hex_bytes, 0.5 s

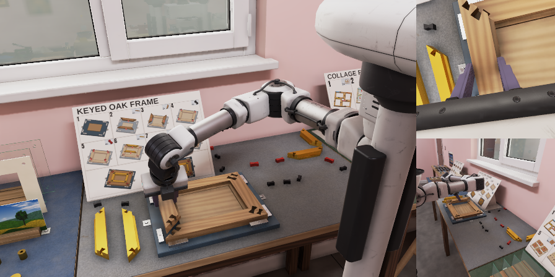R -144 544 742, -12 90 41, 96 -1 30, 39. Base. Camera 613, -2 44 90, 100 5 0

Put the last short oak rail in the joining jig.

7BF7C88507EF809828FFF800800800
